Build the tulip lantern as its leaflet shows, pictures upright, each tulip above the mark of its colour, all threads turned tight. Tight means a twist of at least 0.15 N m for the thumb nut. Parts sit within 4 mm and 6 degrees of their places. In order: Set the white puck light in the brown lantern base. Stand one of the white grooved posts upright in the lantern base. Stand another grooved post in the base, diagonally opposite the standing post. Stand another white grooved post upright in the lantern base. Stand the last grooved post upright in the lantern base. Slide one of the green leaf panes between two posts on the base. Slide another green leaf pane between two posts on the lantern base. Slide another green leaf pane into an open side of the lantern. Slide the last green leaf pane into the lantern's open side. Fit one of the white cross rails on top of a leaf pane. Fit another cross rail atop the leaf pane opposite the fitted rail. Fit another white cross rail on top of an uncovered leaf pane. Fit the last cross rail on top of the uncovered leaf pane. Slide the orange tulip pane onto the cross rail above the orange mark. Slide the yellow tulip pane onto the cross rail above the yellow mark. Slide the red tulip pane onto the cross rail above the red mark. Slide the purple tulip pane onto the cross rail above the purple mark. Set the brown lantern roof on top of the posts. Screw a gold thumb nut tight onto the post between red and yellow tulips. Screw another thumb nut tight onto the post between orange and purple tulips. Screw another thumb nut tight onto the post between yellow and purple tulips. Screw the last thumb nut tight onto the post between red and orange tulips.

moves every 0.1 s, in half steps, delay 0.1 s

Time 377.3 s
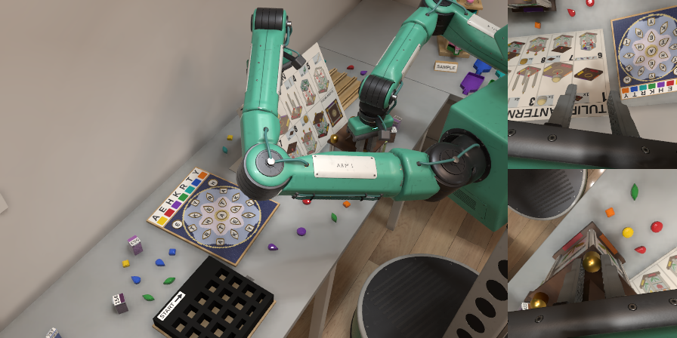C547 R575751503499600500401499489022e628686577 L510712515502600503421503438040e505690427

R505500497501614498500
R503500497500614500500
R502500499500616500500
R502500499500614500500
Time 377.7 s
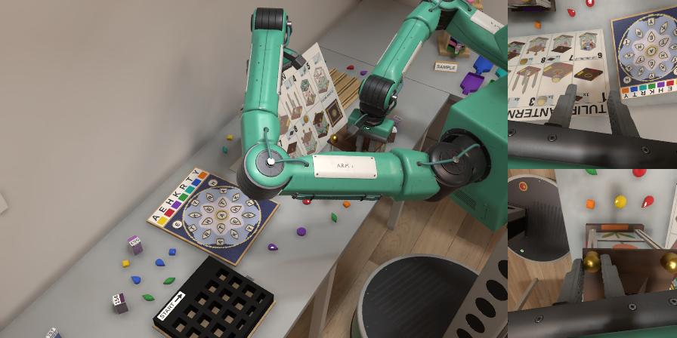C547 R575751503500600500427499568022e629680575 L510712515502600503421503438040e505690427

R502500499500614500500
R502502499500616500500
R502502501500616500500
R502502501500614500500e503464482
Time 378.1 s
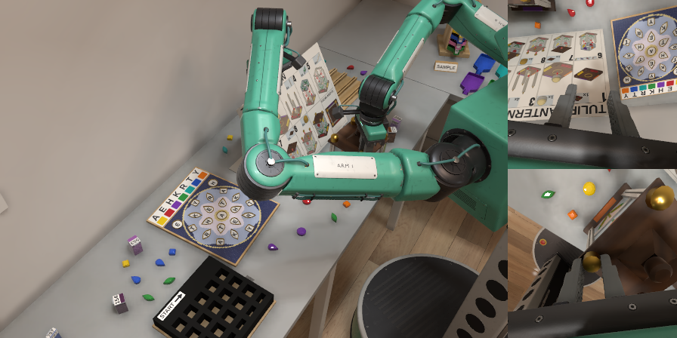C547 R575751503500600500505500600022e630674573 L510712515502600503421503438040e505690427

R504502501502614501500
R504502501502616499500
R503502503502614499500
R503502503502614499500
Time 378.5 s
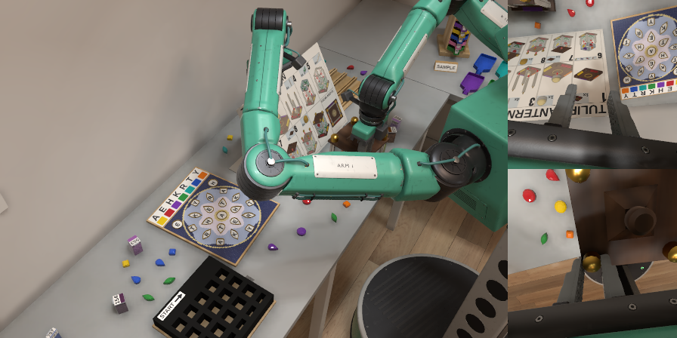C547 R575751502500600500579500561022e631665568 L510712515502600503421503438040e505690427

R503502503502616501500
R503502503502612501500
R503502503502600499500
R503502503502576499510
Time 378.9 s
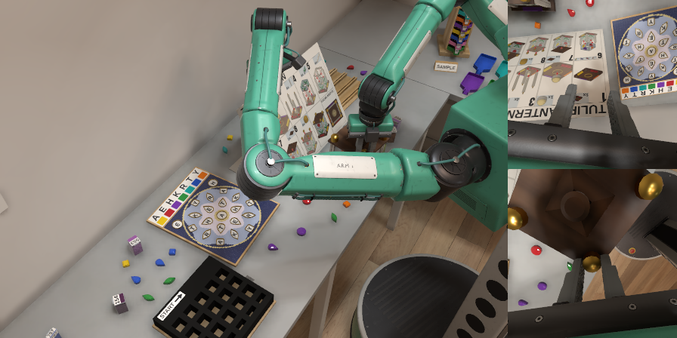C547 R575751502500600499600500492022e632658564 L510712515502600503421503438040e505690427

R505502503502514501509
R506500502500450500500
R504498499498410499500
R501498498498392499500
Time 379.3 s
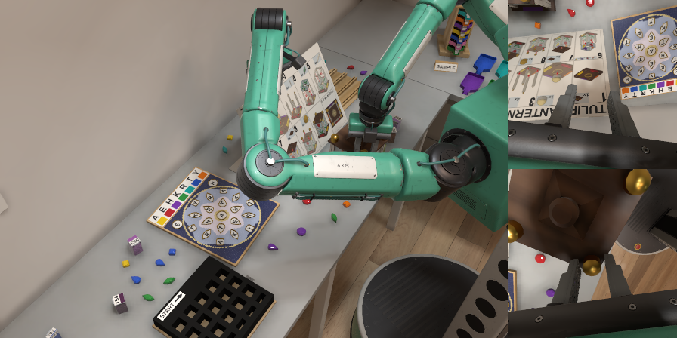C547 R575752503500600500600500497031e633656562 L510712515502600503421503438040e505690427

R501498498500386500500
R503498497500386500500
R504498499500386500500
R502498499498386501500
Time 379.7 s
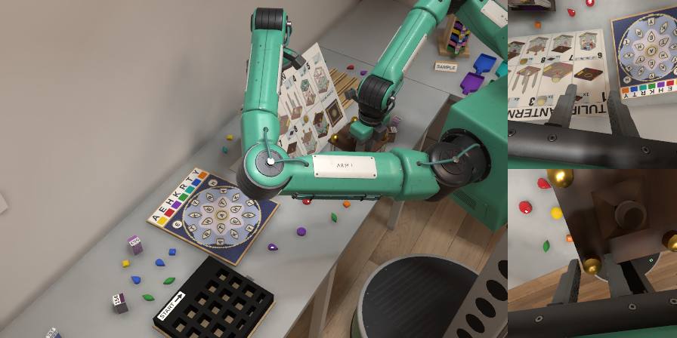C547 R575752503501600500560499580031e630668570 L510712515502600503421503438040e505690427

R502498499498386501500
R504498499500386500500
R502498499500384500500
R502498499498386499500
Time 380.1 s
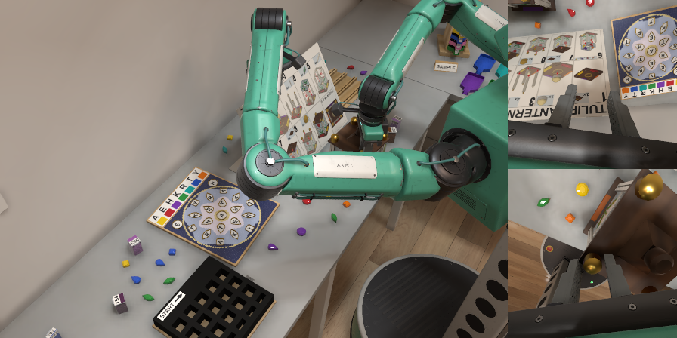C547 R575752503500600500477500597031e629677574 L510712515502600503421503438040e505690427

R502498499498386499500
R502500499498386499500e496526507
R502498499499386502500
R502498499499386502500
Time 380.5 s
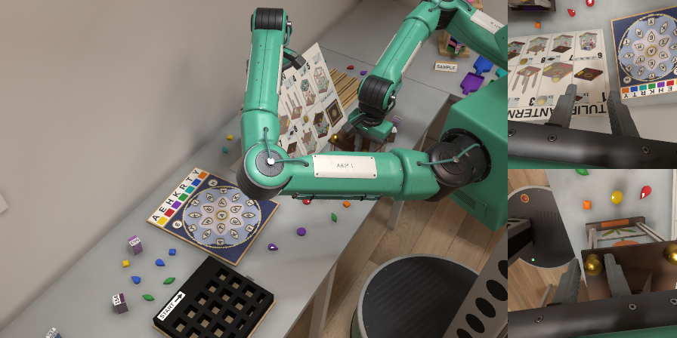C547 R575752503500600500411500546031e629683576 L510712515502600503421503438040e505690427

R504498499500384500500
R504498499498386499500
R502498499498386499500
R502500501500384500500
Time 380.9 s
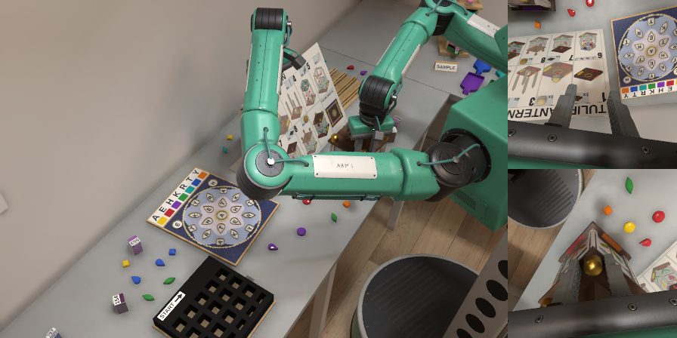C547 R575752503500600500407500462031e628689577 L510712515502600503421503438040e505690427

R502498499500384500500
R502498499500386500500
R502498499500386500500
R502498499498386499500
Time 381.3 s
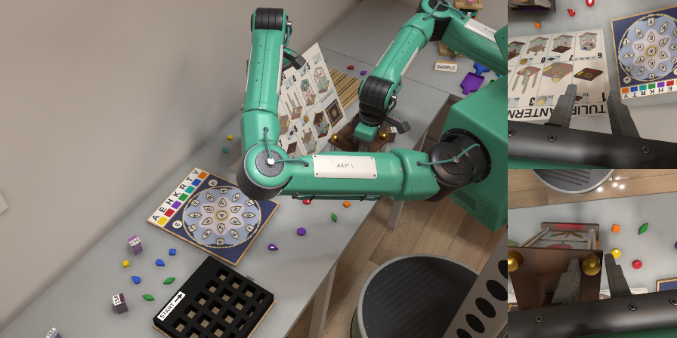C547 R575752503500600500469500405031e627693578 L510712515502600503421503438040e505690427

R502498499498386499500
R504498501500388500500
R504498499499400502500
R502498499499418502500
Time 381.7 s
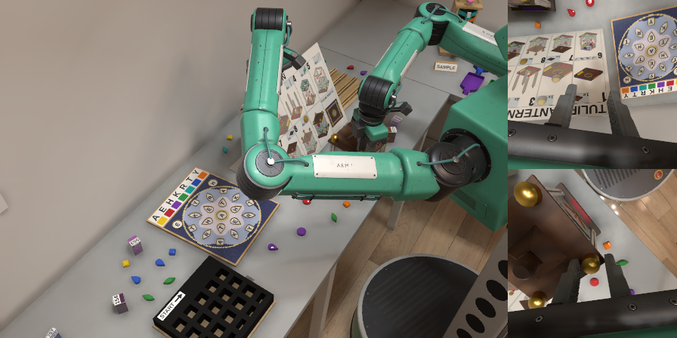C547 R575752503500600500548500412031e627697578 L510712515502600503421503438040e505690427

R502498501500454500500
R502500501500484500500
hold
R504498499
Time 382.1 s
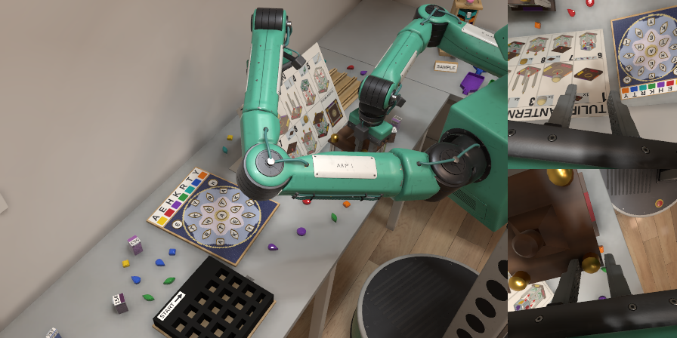C547 R575752503500600500566500425031e627698578 L510712515502600503421503438040e505690427

R504498499500506500469
R502498499500534500500e501486498
R502498501502566501500
R502498499502592501500
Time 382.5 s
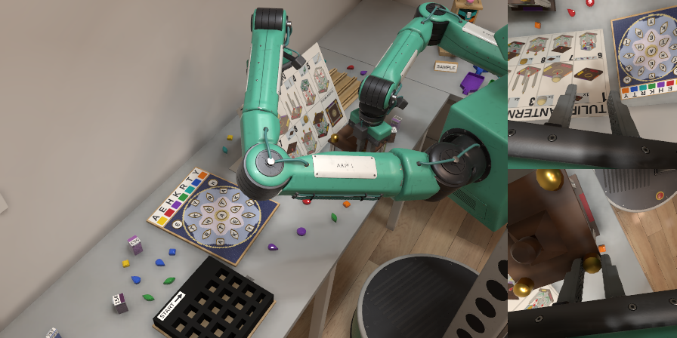C547 R575752503500600500545500410022e627695578 L510712515502600503421503438040e505690427

R502498499500608500500
R504498499500612500500
R504498499502614501500
R504498499502614501500
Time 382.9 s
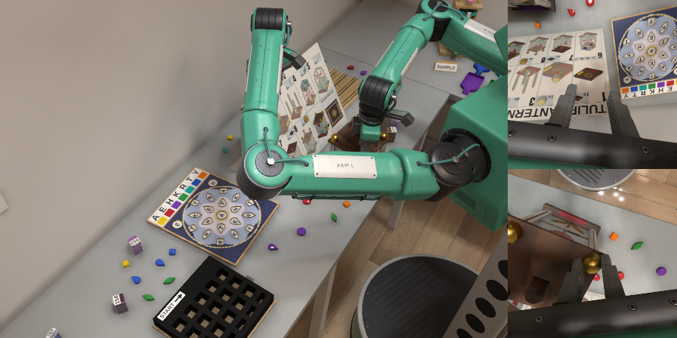C547 R575752503500600500464500407022e628692578 L510712515502600503421503438040e505690427

R504498499501616498500
R504498499501614498500
R502500499502614501500
R502500499502616501500
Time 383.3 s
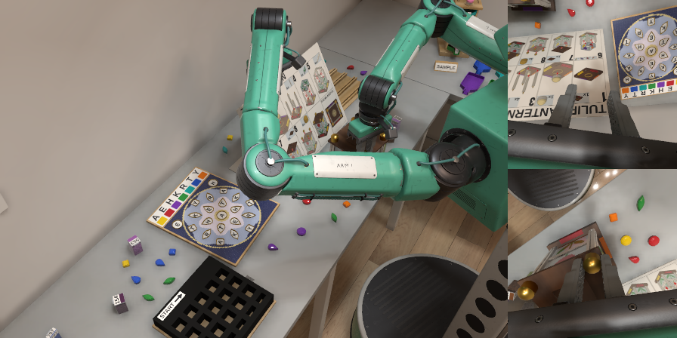C547 R575752503500600500405500468022e628688577 L510712515502600503421503438040e505690427

R502500499500614500500
R502500499500614500500
R502500499501614498500
R502500499501616498500
